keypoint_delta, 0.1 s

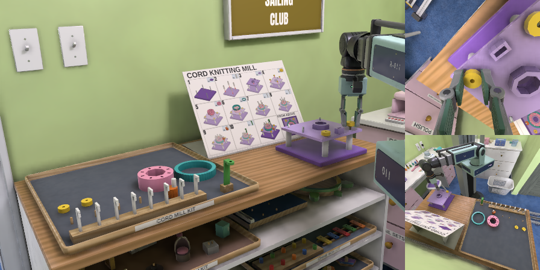R 433 313 1141, 0 100 0, -98 0 18, 24. Base. Camera 421, -1 28 96, 100 5 0

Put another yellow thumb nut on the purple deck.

R500507500476500500524500500 B500500500
